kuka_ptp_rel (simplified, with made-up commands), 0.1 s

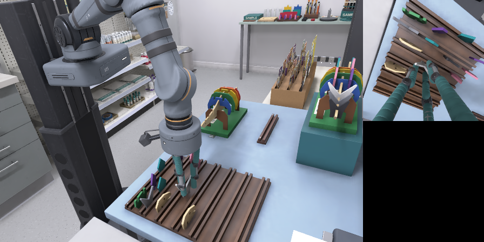R joints 49 -24 60 99 -7 26 -90, 509 -281 847, -1 0 -100, -86 51 1, 28. Torso joints 853. Base. Camera 696 -759 1342, -31 81 -49, 95 30 -9

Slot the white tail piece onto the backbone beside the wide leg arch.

PTP_REL {A1 -0.02, A2 0.02, A3 0.22, A4 -0.11, A5 0.02, A6 -0.11, A7 0.04}
